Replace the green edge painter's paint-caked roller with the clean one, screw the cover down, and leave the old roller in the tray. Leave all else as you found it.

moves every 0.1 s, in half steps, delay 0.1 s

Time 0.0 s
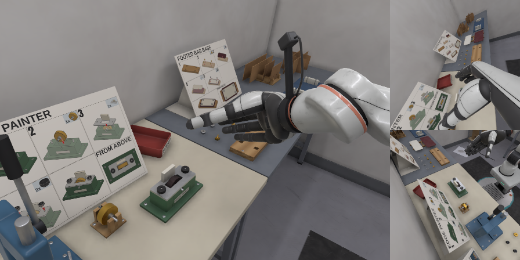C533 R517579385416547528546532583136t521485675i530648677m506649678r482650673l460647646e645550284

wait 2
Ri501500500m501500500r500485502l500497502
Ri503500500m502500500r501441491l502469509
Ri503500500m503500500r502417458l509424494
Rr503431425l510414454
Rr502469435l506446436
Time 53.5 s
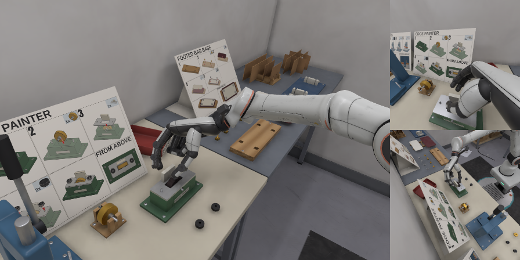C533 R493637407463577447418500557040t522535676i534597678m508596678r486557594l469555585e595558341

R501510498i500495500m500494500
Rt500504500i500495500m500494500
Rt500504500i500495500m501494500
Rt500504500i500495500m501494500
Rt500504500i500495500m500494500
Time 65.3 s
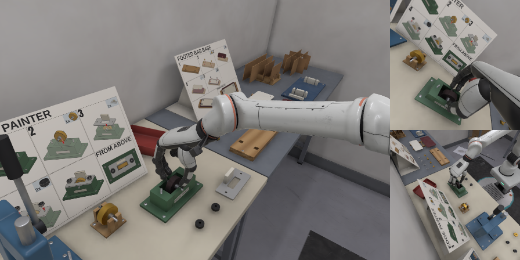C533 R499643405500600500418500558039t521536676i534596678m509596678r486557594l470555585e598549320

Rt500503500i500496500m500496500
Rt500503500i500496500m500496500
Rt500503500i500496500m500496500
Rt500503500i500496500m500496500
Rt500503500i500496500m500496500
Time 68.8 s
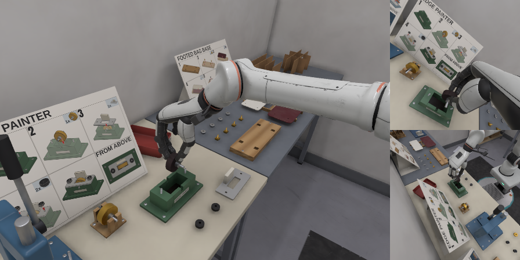C533 R496621411496600500419497558013t521549676i534582678m508583677r485561579l469560572e597550323

R472494587497508530500
R474498588498510536500
R475498586498510536500
R474500588498510536500
R474500588498510536500
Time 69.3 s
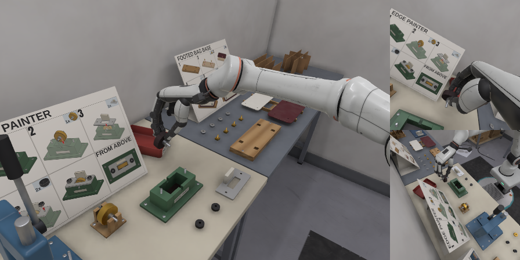C533 R486620434470595497426479564013t521549676i534582678m508583677r485561579l469560572e592557337

R472500587498510536500
R472500587497510538500
R472500587497510538500
R474504585498510536500
R476526572499510532500
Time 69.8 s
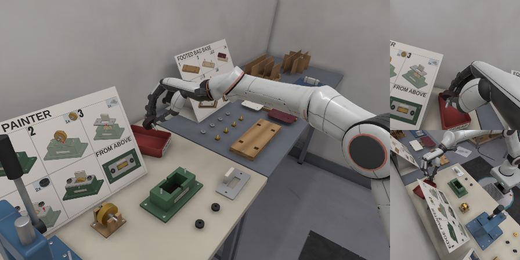C533 R477620458442581496440461570012t521549676i534582678m508583677r485561579l469560572e587570354

R482548554499508524500
R490558530501506516500t504521493i497489496
R498554509
R501544498
R501534498
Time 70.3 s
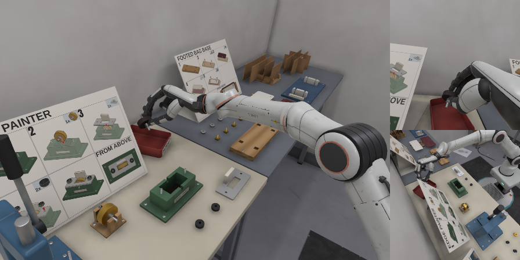C533 R473633468431573498449454572013t521549676i533582678m508583677r485561579l469560572e584579361

R501518498
R501504498
hold
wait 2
R502496497
hold
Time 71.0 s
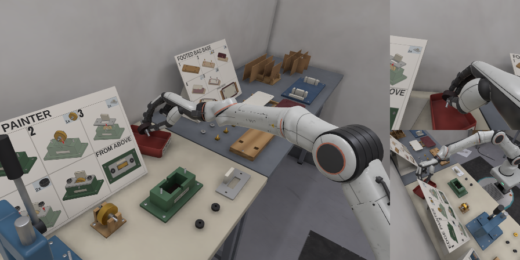C533 R473637468431573499449453573013t521549676i533582678m508583677r485561579l469560572e584579362

R504500498
R508502499
R511504498
R508502499
R504506498
R501508498
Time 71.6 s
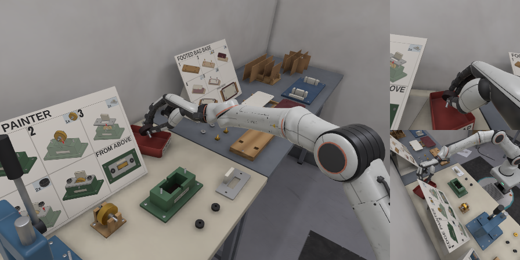C533 R474639468431572499449453572013t521549676i533582678m508583677r485561579l469560572e585579362

R501508498
R501506498
R501508498
R501508498
R501506498
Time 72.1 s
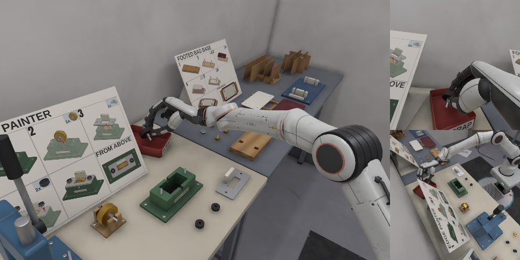C533 R474643468431573498449453573013t521549676i533582678m508583677r485561579l469560572e584580363

R504506498
R504508498
R501508498
R501506498
R501504498
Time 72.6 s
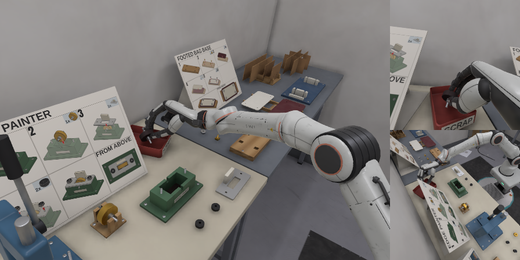C533 R474646468431573498449454573013t521549676i533582678m508583677r485561579l469560572e584581363

R501504498
R501502498
R501502498
R501500498
R501502498
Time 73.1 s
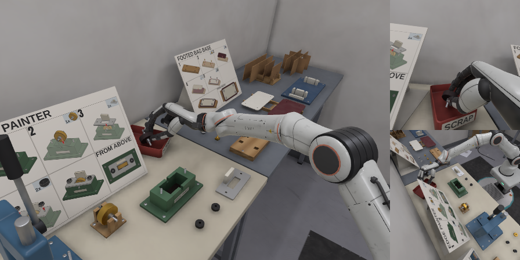C533 R474648468431573498449454573013t521549676i533582678m508583677r485561579l469560572e584582364

R501502498
R503504500
R503504500
R501496498
hold
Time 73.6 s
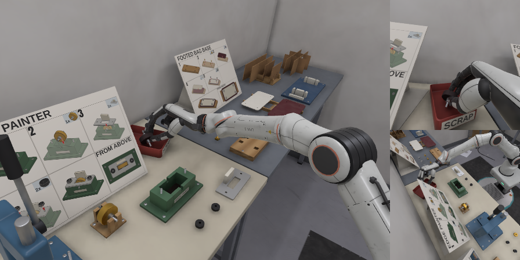C533 R475649468431572498449453572012t521549676i533583678m508583677r485561579l469560572e584583364

hold
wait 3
Rt504518494i498490497m500492497
Rt502508498i499495499m500496499
Rt500499500i500500499m500501500
Ri500501500
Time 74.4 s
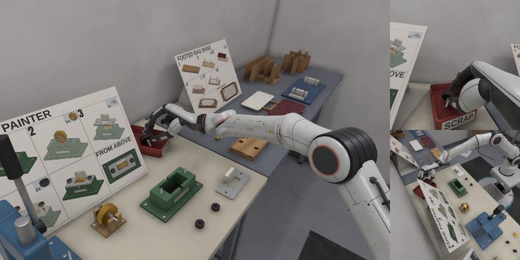C533 R474648468431572498449453573014t521548676i533583678m508583677r485561579l469560572e583582364

Rt500499500i500502500m500502500
Rt500499500i500503500m500502500
R501496498t500497500i500504500m500504500
R501494498t500490500i500510500m500510500r500498506l501497504
R507490498t501483499i500515500m500515500r500498505l500498504
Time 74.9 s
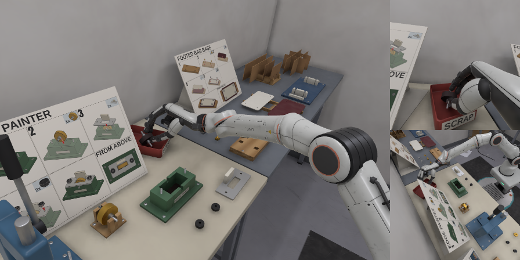C533 R474648468431572498449453573022t520544677i533587678m508588677r485561579l469560572e584582364

R511486498t501483499r500497509l500499506
R516480499t501488499r500499506l501499503
R517478498t500499500i501502500r500500505l502497505
R511466498t500504501r500500503l501498504
R504448498t500506501r500500503l501499504
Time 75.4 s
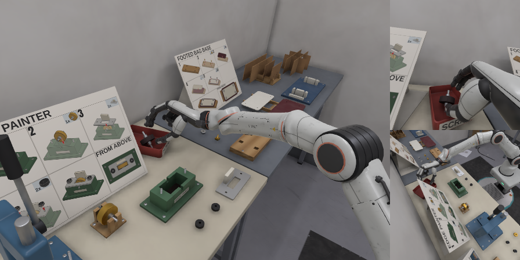C533 R478644468431572499450453573054t521527676i534601678m508601677r486558590l470555581e586579362

R501426498r500500503
R502410497r500499502l501500502
R502400497
R500398493
R496410472500498493500
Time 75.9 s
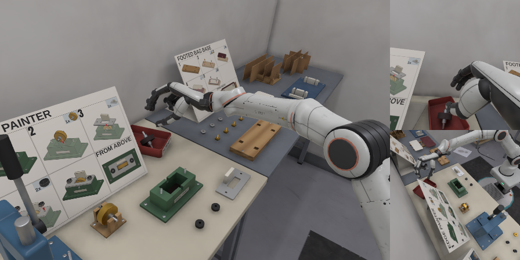C533 R478622468431572499450453573049t521531677i534601678m508601677r486557594l470555584e588573358

R491430446502496484500
R486456419503496480500
R485482404504494478500
R484494395502494477500
R484496395502494477500
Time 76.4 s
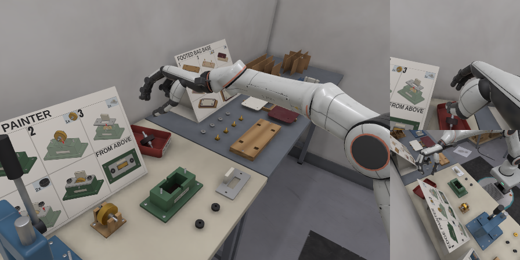C533 R475610449443582498441460570049t521531677i534601678m508602677r486557594l470555584e590561343

R484496395504492475500
R484498395502492474500
R484498395502492474500
R482498397502494474500
R480496397501494476500
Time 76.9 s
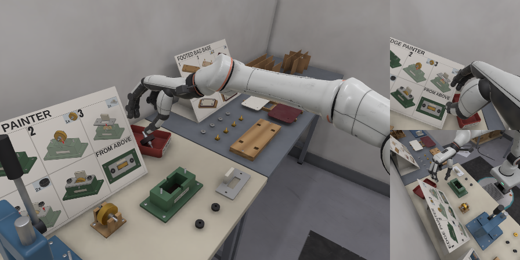C533 R471609421461592498430472566049t521531677i534601678m508602677r486557594l470555584e592553327

R475498396501492476500
R472498397502492474500
R467498398502494474500
R462498401501494476500
R458504403501492476500
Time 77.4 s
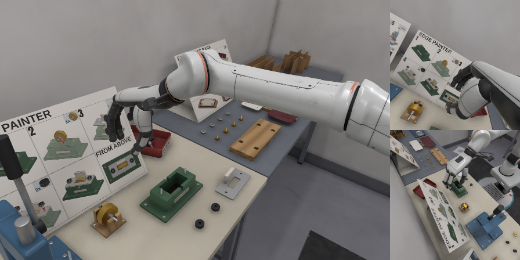C533 R464609394483598499422487562049t521531677i534601678m508602677r486557594l470555584e588552319

R459520412501492476500
R464540425501494478500
R476568455501496486500
R493588482
R503586500
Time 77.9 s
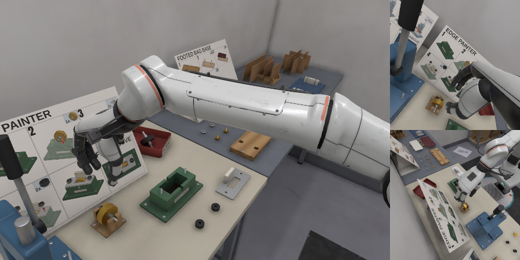C533 R456621376501600501419500558049t521531677i534601678m508602677r486557594l470555584e579555318

R504572501
R504554501
R503538500
R503520500
hold
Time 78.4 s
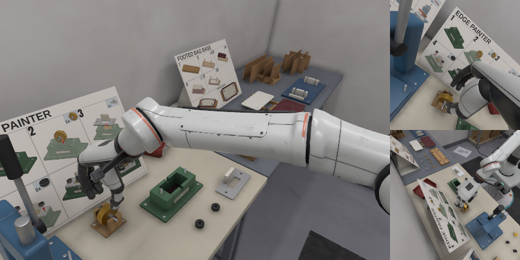C533 R456637376500600500418500558049t521531677i534601678m508602677r486557594l470555584e578556318

R502498501
R502498501
hold
hold
R506512502500502500500t500502500i500498500m501498500
R509528504t500505500i500496500m501496500
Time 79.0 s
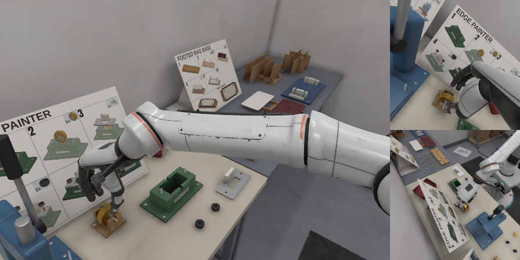C533 R456639376500600500419500558048t522532677i534601678m509601677r486557594l470555584e578556318

R508534503
R503524502t500504500i500496500m500496500
R502512501t500504500i500496500m500496500
Rt500504500i500496500m500496500
Rt500504500i500496500m500496500
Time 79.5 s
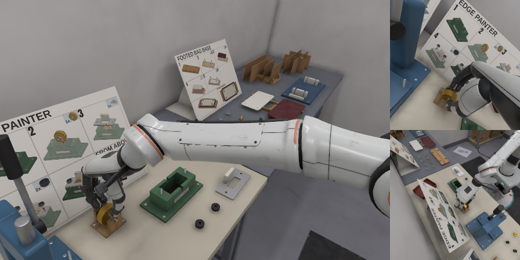C533 R457644377500600500419500558034t522539677i534594678m509595677r486557594l470555584e577556319

Rt500504500i500496500m500496500
Rt499504500i500496500m500496500
Rt499504500i500496500m500496500
Rt500504500i500496500m500496500
Rt500504500i500496500m500496500
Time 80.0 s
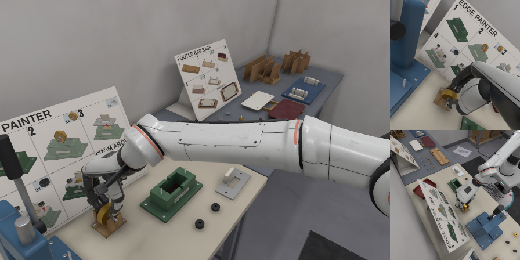C533 R457644377500600500419500558022t521545677i534588678m509588677r486557594l470555584e578556319

Rt500504500i500496500m500496500
Rt500504500i500496500m500496500
Rt500499500i500495500m500496500
R503498500t500501500i499500500m499500500
Rt501509498i499497499m499497499r500500499l500501499
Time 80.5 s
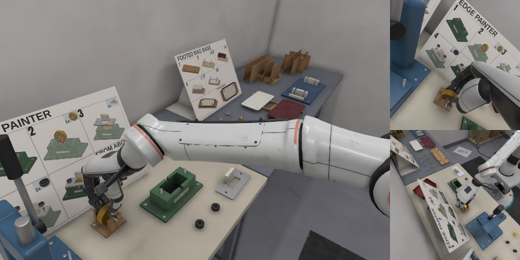C533 R457644377500600500419500558016t521546677i534584678m509584678r486557594l470555584e578556319

Rt502518495i498494498m499494497r500500496l500501497
Rt502523492i498490496m500490495l501501496
Rr500500496l501501496
Rt502522493i499489497m500489496r500500496l501501496
Rm499490496r500501496
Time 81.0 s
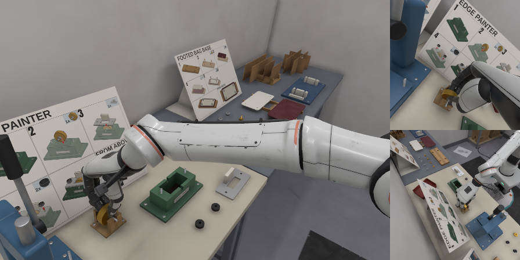C533 R457645377500600500419500558012t521550676i533584678m509584677r486557588l470557579e578556319

Ri498489497r500501496l500501497
R502496501r500501496l500501497
hold
Rr500501496l500501497
hold
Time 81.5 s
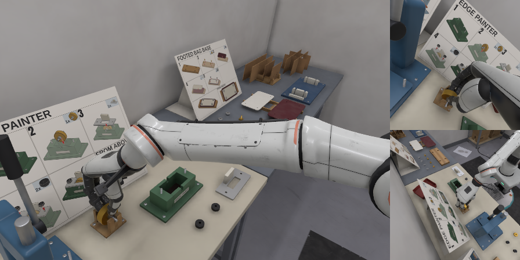C533 R457644377500600500419500558012t521550677i533583678m509583677r486558582l469558574e578556319

hold
R503494502r499502498l500501499
R503490502
R502484501
R503476500
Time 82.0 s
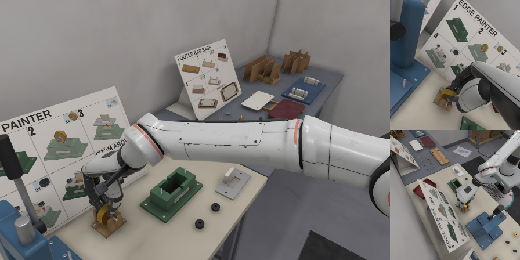C533 R457644377500600500419500558012t521550677i533583678m509584678r486560580l469560572e578556319

R503468500
R503460500
R503454500
R506448502
R519442512
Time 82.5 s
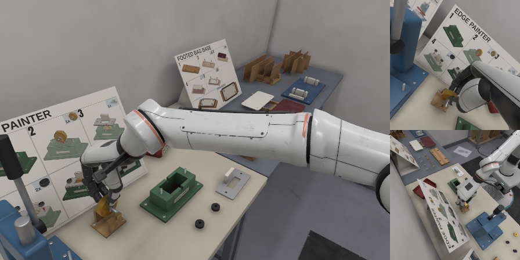C533 R457634377500600500419500558012t521550677i533583678m509584678r486560580l469560572e580555318

R539440524
R560456540t501521493r500501499
R576480552
R584494555
R584496555
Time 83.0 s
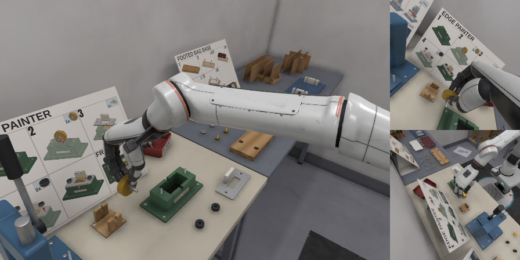C533 R473626388500600500419500558012t521550677i533583678m509584678r486561579l469560572e590551318

R584494555500498500500
R582496554
R582496554
R576502549
R554522535
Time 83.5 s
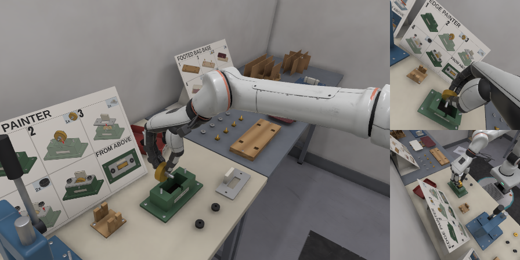C533 R495626403499600500418499558012t521550676i533583678m509584678r486561579l469560572e600548317

R527542518
R509544504
R503532500
R501514498
R501504498
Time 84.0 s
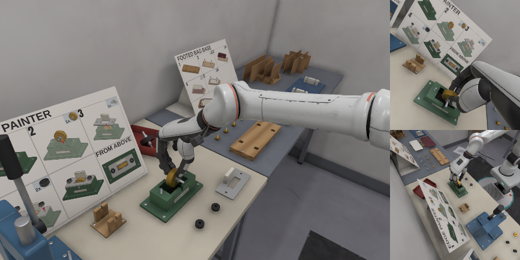C533 R498636405500600500418500558012t521550676i533583678m509584678r486561579l469560572e599548319

hold
hold
R503496500
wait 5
R501498498
hold
hold
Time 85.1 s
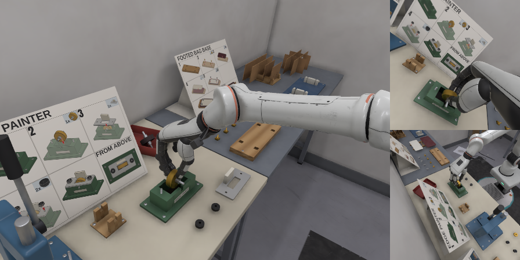C533 R498637405500600500418500558012t521550676i533583678m509584678r486561579l469560572e599548319

hold
R501498498500502500500
R501502498500504500500
R501506498500504500500
R503508500500504500500
R503508500
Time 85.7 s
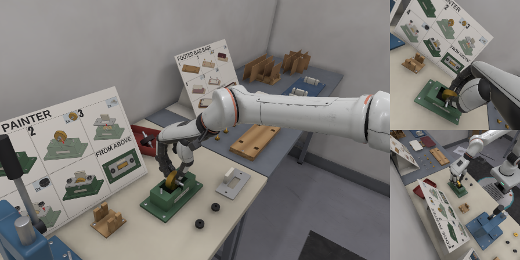C533 R498638405500600500420500560012t521550676i533583678m509584678r486561579l469560572e599549319

R501506498
R501506498
R503504500
R503504500
R501502498
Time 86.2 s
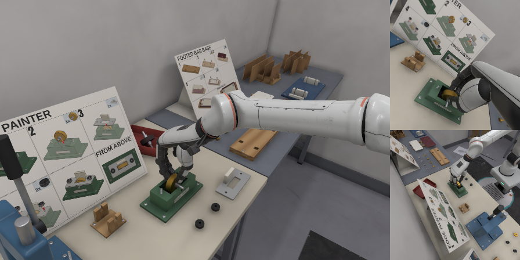C533 R499641405500600500420500560012t521550676i533583678m509584678r486561579l469560572e598549319

R501502498
R501502498
R501502498
R501502498
R503504500
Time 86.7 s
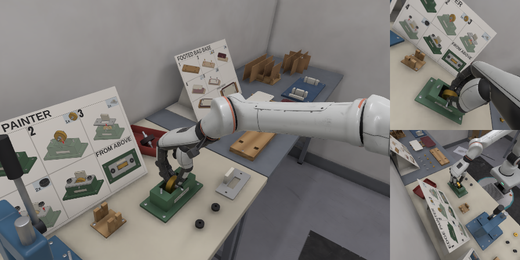C533 R498643405500600500420500560012t521550676i533583678m509584678r486561579l469560572e598549320

R503506500
R501496498
hold
hold
hold
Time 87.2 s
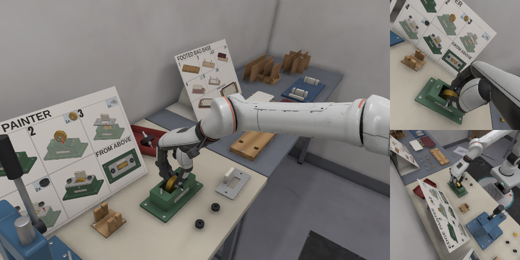C533 R498642405500600500420500560015t520548677i533584678m509584678r486561579l469560572e598549320

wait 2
Rt500513496i499494497m500494497
Rt500502500i500499500m500499500
Rt500499500i500501500m500501500
Rt500499500i500501500m500501500
Rt500499500i500502500m500502500
Rt500498500i500503500m500502500
R503496500t501492500i500507500m500507500r500498503l501498503
R503492500t501486499i500512500m500512500r500498505l500498504
R503482500t501486499i500514500m500514500r500496507l501497508
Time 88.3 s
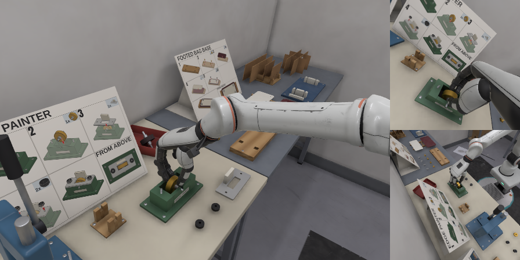C533 R498642405500600500420500560031t521540677i533592678m509593678r486559582l469558575e598549320

R504468501t500491500m500509500r500498508l500499505
R514454505496498502500i500504500r500499506
R529452512492498504500r500501505l501500502
R550470523484498511500r500500503l501500502
R564490531477498518500r500500503l501500502
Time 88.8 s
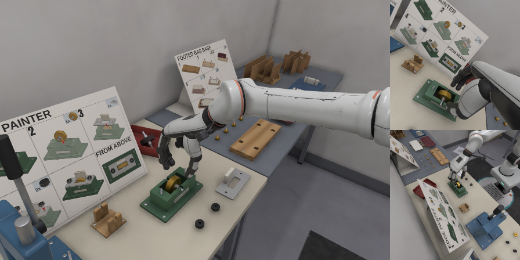C533 R504633407496600494419501559049t521531677i533601678m509602678r486557592l469557581e602548319

R572502537472498521500r500500502l500500502
R572506537470496520500
R571506536470496520500l500499502
R572506537470498520500
R572506534471498518500l501499501
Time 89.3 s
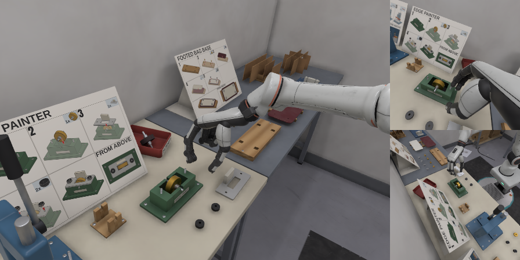C533 R522633415478592468418500557049t521531677i533601678m509602678r486557594l469556584e605550329

R574508535471498518500
R572512534470496520500
R569516532474496518500
R558530526480498513500
R541540518488500506500
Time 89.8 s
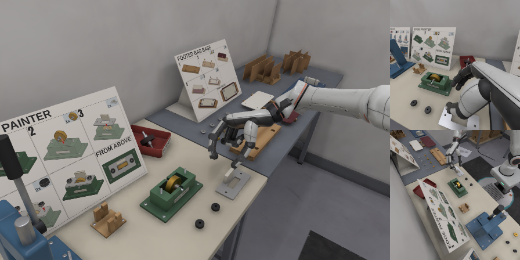C533 R539637423465578448416499555049t521531677i533601678m509602678r486557594l470555584e610557346

R521540508
R510530503
R504518498
R502508497
hold
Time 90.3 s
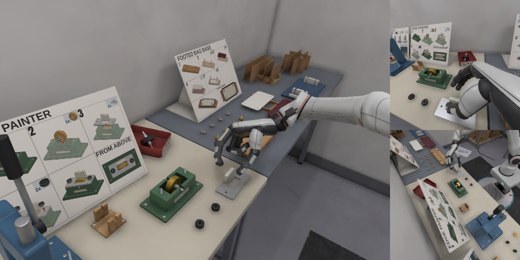C533 R542644424464576446416500555049t521531677i533601678m509602678r486557594l470555584e610560350

R500498497
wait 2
R501498498
hold
R501502498t500504500i500497500m500497500
R500518497t500506500i500495500m500495500
R501532496i500495500m500495500
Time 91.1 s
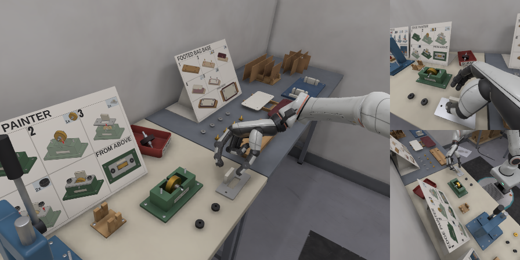C533 R542646424465577446416500555043t521534677i533599678m509599678r486557594l470555584e610560350

R501536496t500505500i500494500m500495500
R501530498t500505500i500495500m500495500
R501518498t500505500i500494500m500495500
Rt500505500i500494500m500495500
Rt500505500i500494500m500495500
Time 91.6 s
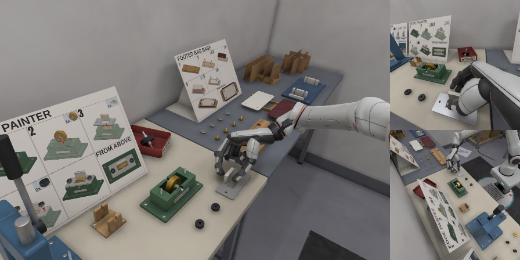C533 R542653424465576446416500555027t521542677i533590678m509591678r486557594l470555584e610562352

Rt500505500i500494500m500495500
Rt500505500i500494500m500495500
Rt500505500i500494500m500495500
Rt500505500i500494500m500495500
Rt500505500i500496500m500495500
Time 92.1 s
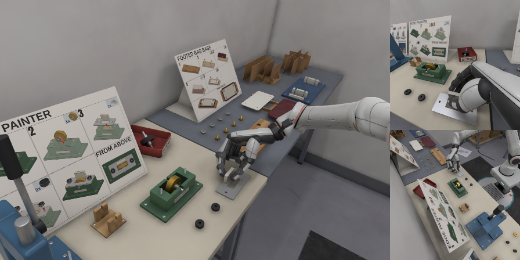C533 R542652424465576446416500555011t521549677i534581679m509583678r486557594l470555584e610562352

Rt500502500i500500499m500495500
Rt500500499m500495500
Rt500507498i499494499m500498499
Rt501517495i499490498m500494497r500501497l500501497
Rt502526491i498486496m499491494r500500496l501500496
